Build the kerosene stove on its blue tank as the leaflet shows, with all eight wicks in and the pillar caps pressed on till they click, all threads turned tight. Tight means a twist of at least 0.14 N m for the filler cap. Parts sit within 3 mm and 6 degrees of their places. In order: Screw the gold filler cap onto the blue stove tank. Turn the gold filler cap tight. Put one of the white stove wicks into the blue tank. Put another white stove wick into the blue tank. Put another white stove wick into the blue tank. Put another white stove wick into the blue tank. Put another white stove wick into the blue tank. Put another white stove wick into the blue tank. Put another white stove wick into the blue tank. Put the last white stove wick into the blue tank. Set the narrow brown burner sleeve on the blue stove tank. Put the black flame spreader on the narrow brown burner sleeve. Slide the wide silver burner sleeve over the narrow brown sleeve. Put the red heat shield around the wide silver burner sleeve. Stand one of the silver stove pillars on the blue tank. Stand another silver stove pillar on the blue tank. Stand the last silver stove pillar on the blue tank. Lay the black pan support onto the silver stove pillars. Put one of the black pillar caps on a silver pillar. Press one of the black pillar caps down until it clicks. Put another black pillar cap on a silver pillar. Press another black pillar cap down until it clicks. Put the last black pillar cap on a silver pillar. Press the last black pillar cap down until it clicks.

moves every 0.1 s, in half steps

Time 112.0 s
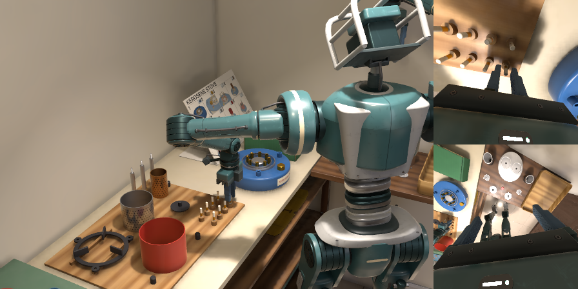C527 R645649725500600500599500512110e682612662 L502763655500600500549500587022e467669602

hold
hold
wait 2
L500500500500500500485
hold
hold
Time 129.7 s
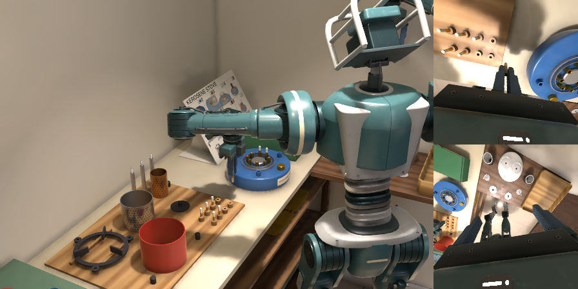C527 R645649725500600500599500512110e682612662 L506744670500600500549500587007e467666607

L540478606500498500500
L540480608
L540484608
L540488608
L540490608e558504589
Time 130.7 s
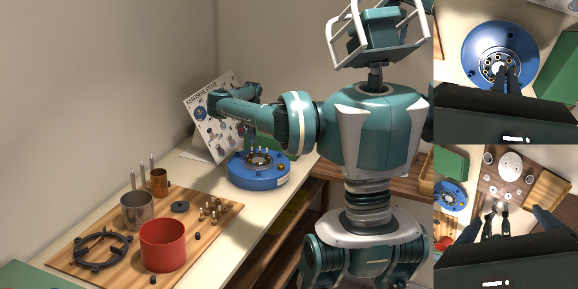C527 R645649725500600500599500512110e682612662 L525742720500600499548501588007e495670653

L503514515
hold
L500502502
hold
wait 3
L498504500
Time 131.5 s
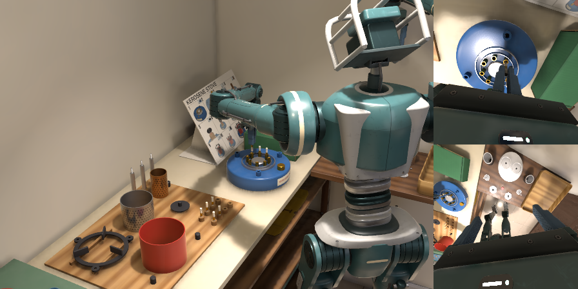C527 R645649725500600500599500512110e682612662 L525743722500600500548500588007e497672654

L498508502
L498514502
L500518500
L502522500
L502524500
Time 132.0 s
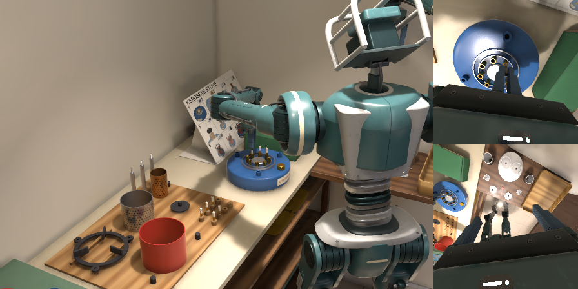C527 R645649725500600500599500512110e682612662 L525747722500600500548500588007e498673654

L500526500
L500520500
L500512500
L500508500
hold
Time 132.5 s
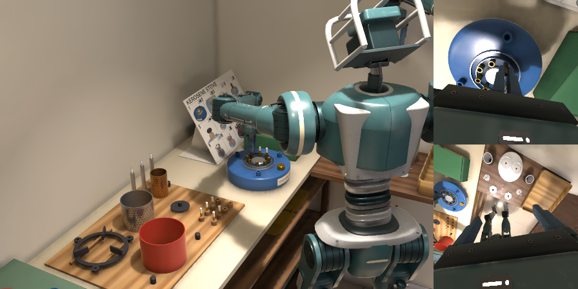C527 R645649725500600500599500512110e682612662 L525751722500600500548500588007e499676654

hold
hold
hold
hold
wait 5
L500502500500500500515
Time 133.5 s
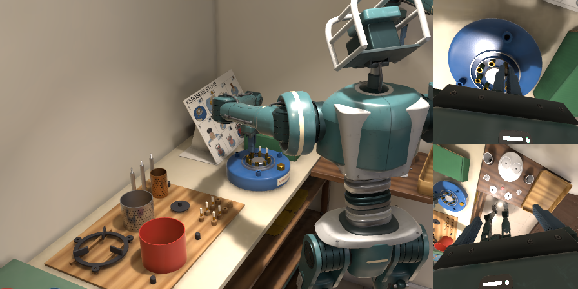C527 R645649725500600500599500512110e682612662 L525751722500600500548500588007e499676654

hold
hold
hold
L500490500
L500472500
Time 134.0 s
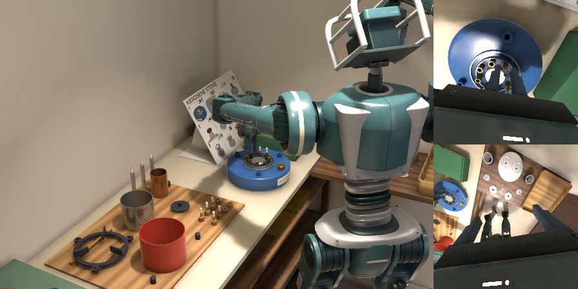C527 R645649725500600500599500512110e682612662 L525751722500600500548500588022e499676654

L495458493e483474493
L486460477e469472482
L473474452e451480462
L460490427e433488438
L451504411e428492422
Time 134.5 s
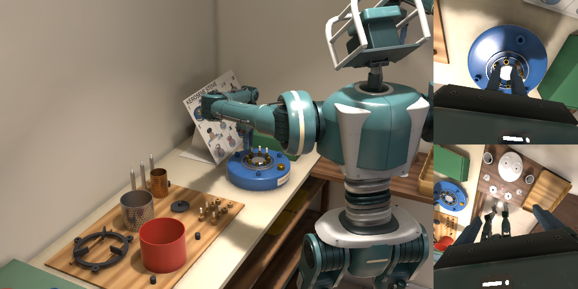C527 R645649725500600500599500512110e682612662 L520743712500600500548500588022e488670646

L448514404e433494417
L448518404
L446520404
L448518404
L446518402
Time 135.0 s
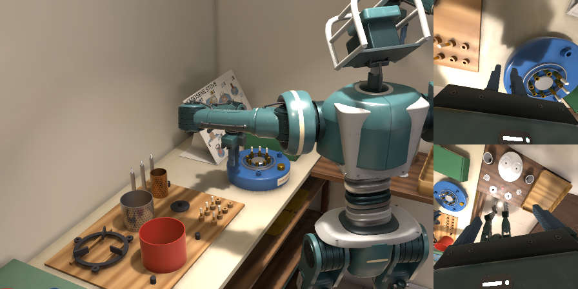C527 R645649725500600500599500512110e682612662 L505747687500600500548500588022e473669623

L448518404
L448518404
L448520404498500498500
L447526406
L455532420
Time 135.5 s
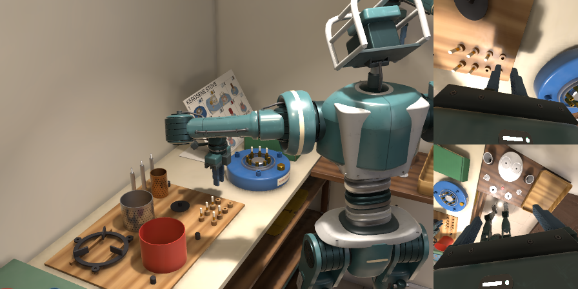C527 R645649725500600500599500512110e682612662 L491753661500600500548500588022e466666597

L469540443
L482544466
L493540486
L498530498
L500518502
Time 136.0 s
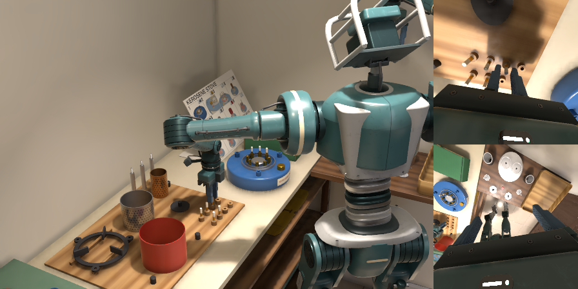C527 R645649725500600500599500512110e682612662 L486763653501600500548500588022e466666593

L500508502
L500504500
hold
L500500500
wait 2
L500500500500500500485
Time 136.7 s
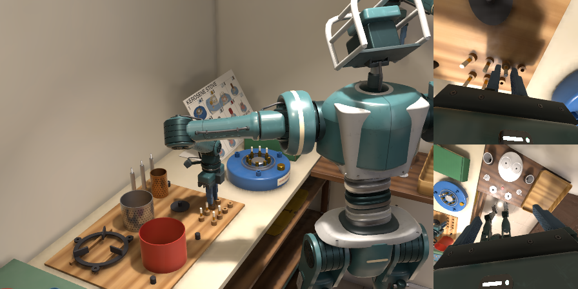C527 R645649725500600500599500512110e682612662 L486764653501600500548500588022e466667594

hold
hold
hold
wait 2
L500492500500500500497
L500476500
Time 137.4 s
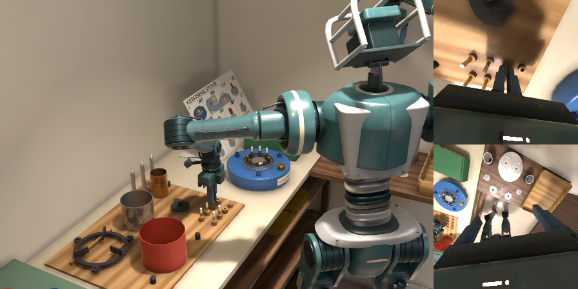C527 R645649725500600500599500512110e682612662 L486763653500600500548500588007e466667594

L503460505
L510450510
L522446525500502500500
L542446545500504500500
L557454562500504500500
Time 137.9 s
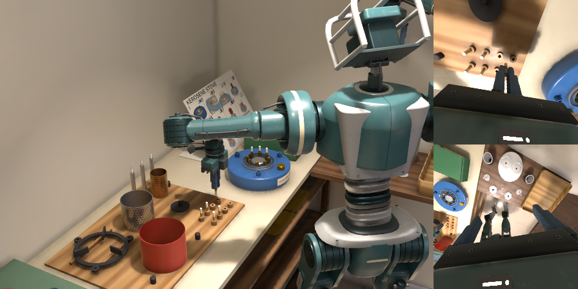C527 R645649725500600500599500512110e682612662 L490752656500600500549500587006e466665594

L565464572500504500500e505504578
L569472575500506500500
L569474575500506502500
L571480575500506500500
L570484577
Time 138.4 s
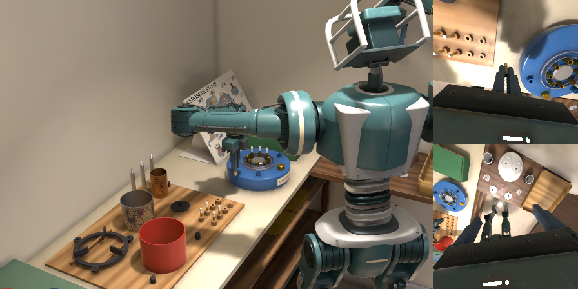C527 R645649725500600500599500512110e682612662 L510743677500600500553500585006e470667617

L569486575502504500500
L571488575502506500500
L571490575500506500500
L572492578500506500500e558504585
L569496575500506500500e562498580
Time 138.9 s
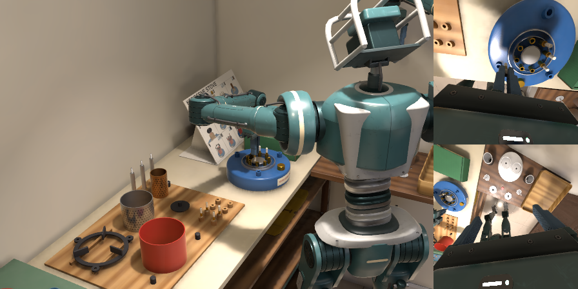C527 R645649725500600500599500512110e682612662 L529740698500600500557500582006e483669640

L565502570502504500500e564504570
L555508560502504500500
L535516540
L518518522
L508512510
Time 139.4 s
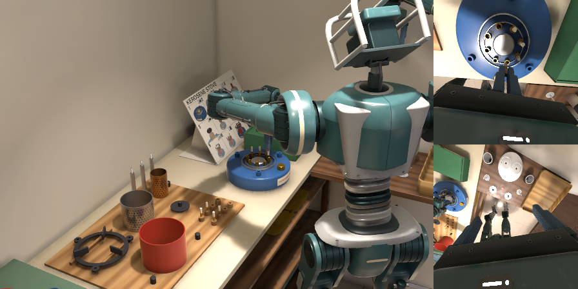C527 R645649725500600500599500512110e682612662 L541742711500600500560500580006e496671653

L504506503
hold
L500502500
hold
hold
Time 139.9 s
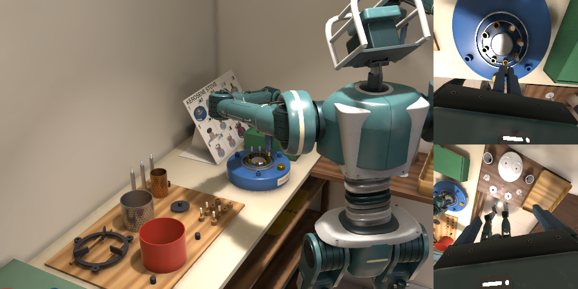C527 R645649725500600500599500512110e682612662 L541743711500600500560500580006e496672653

hold
L500502500
L500506498498500498500
L500512498
L500518500
L500522500
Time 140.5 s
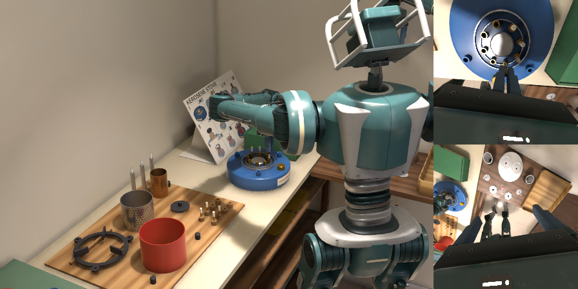C527 R645649725500600500599500512110e682612662 L542746711501600500560500580006e497673653

L500526500
L498524500
L500520500
L500512500
L500508500
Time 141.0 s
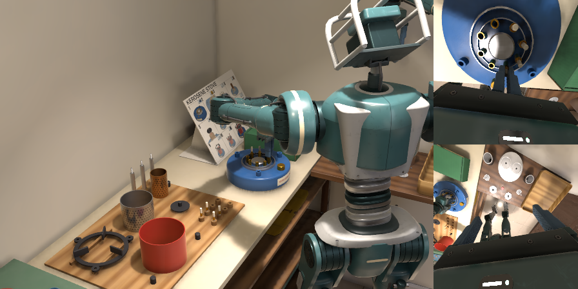C527 R645649725500600500599500512110e682612662 L541751711501600499560500580006e498676653

hold
hold
L500500500500500500516
hold
hold
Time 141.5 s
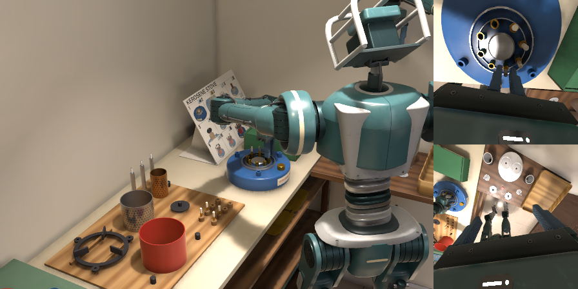C527 R645649725500600500599500512110e682612662 L541751711501600500560500580021e498676653

hold
L500498500
L500480500
L498462498
L491456486
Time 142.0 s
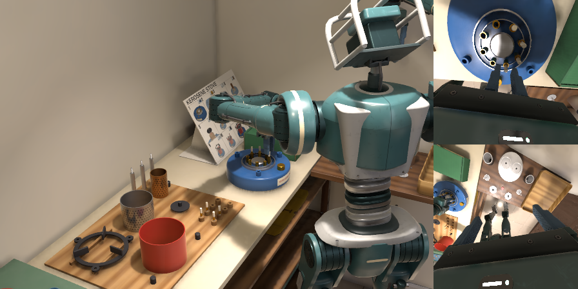C527 R645649725500600500599500512110e682612662 L541746710501600500560500580022e497675653

L478464467500498500500e466476477
L462478444500496500500e447476457
L448492422500496500500
L442502411500494500500
L443510409498494500500
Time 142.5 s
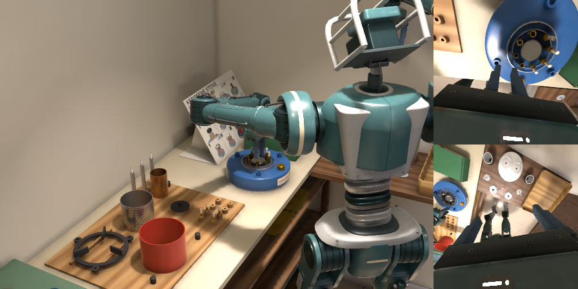C527 R645649725500600500599500512110e682612662 L529743692501600501556499583022e482670639

L441514409498494500500
L440516411
L442516413500496502500
L442518411500494502500
L442520411500494500500
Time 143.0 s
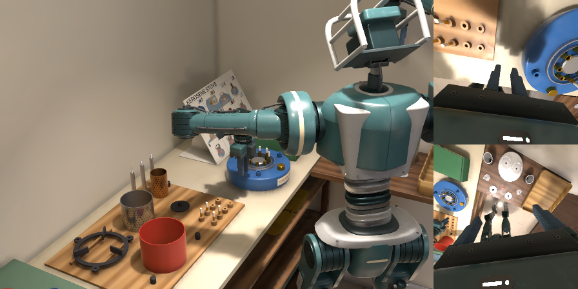C527 R645649725500600500599500512110e682612662 L513747669500600501552499585022e470669615

L441522409498494500500
L442522411
L442522411500496500500
L444526413500496500500
L447530420500496502500
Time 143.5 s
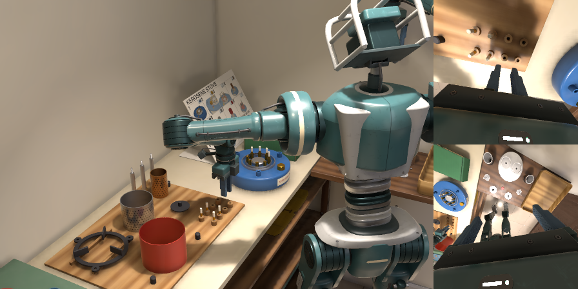C527 R645649725500600500599500512110e682612662 L499752647500600501549499587022e466664588

L459536439
L475540462
L489538484
L497532495
L500522500
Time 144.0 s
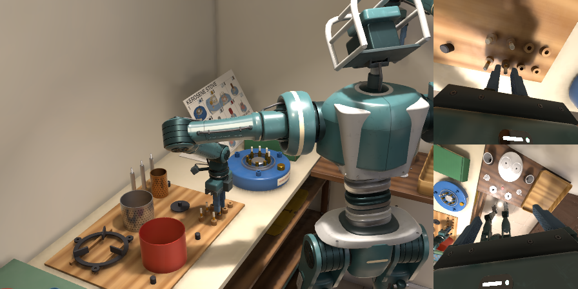C527 R645649725500600500599500512110e682612662 L493763638499600500548500588022e466663583

L500512500
hold
hold
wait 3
L500500500500500500484
hold
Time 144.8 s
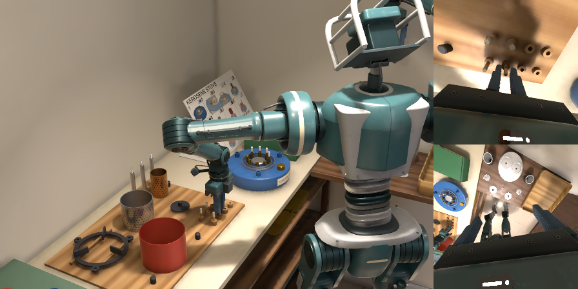C527 R645649725500600500599500512110e682612662 L493764638499600500548500588015e466663584

hold
hold
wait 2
L500492500
L500476500
L503458507
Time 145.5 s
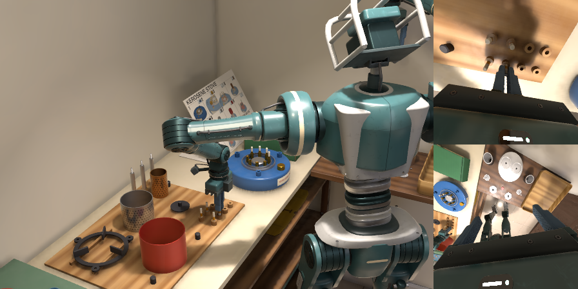C527 R645649725500600500599500512110e682612662 L493761638499600500548500588007e466663583

L505446515
L513444537
L522448564
L530456584
L533466592e495516589
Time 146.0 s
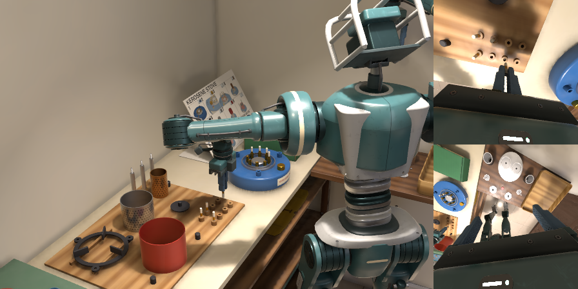C527 R645649725500600500599500512110e682612662 L497748650499600500548500588007e466664589

L534474596500498498500
L533476598
L536482597500500500500
L535484599
L536488597
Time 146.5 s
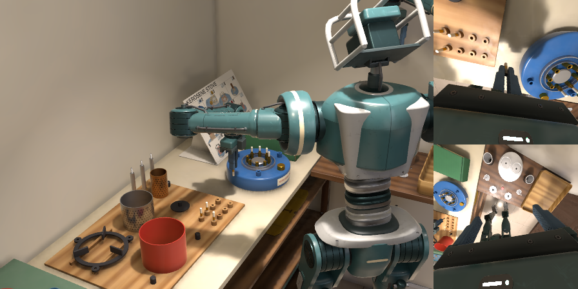C527 R645649725500600500599500512110e682612662 L507742676500600500548500588007e469667614

L535488599
L535490599e541502590
L535492599e548502587
L534498596e555506584
L533504592e556508575
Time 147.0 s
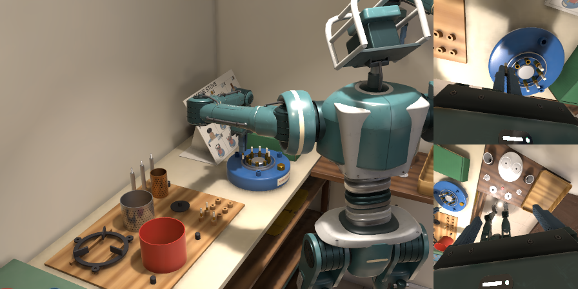C527 R645649725500600500599500512110e682612662 L516740703500600500548500588007e481669638

L526512575
L517518548
L507518524
L502512511
L501506506
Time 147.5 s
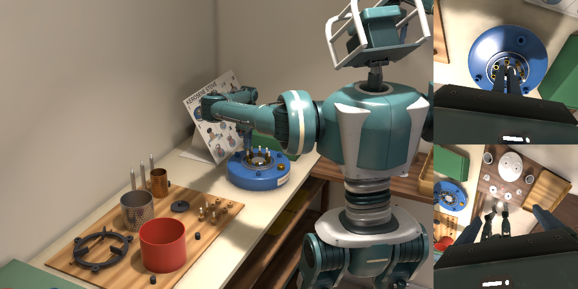C527 R645649725500600500599500512110e682612662 L521743714500600500548500588007e490671648

L502502502
hold
hold
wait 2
L500504500
L500508502
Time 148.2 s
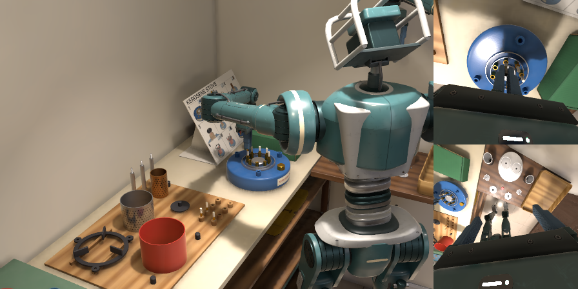C527 R645649725500600500599500512110e682612662 L521744715500600500548500588007e491672648

L500512500
L500516500
L498520500
L498524500
L500522500
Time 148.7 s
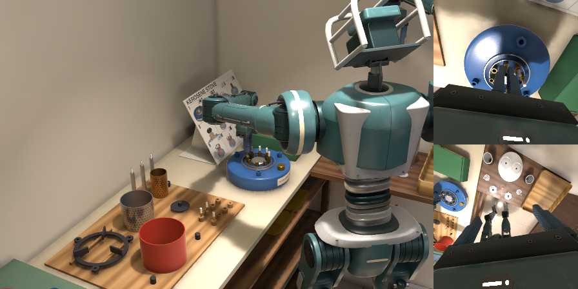C527 R645649725500600500599500512110e682612662 L521748715500600500548500588007e492674649

L500518500
L500512500
L500508500
hold
hold
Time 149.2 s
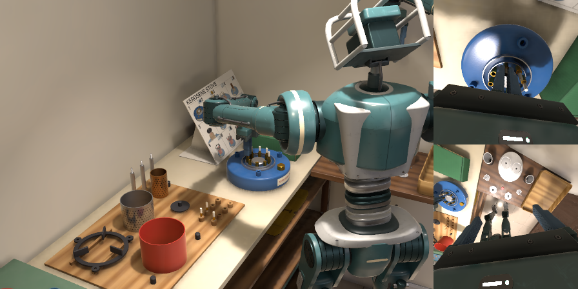C527 R645649725500600500599500512110e682612662 L521751715500600500548500588007e492675649

L500500500500500500515
hold
hold
hold
L500496500
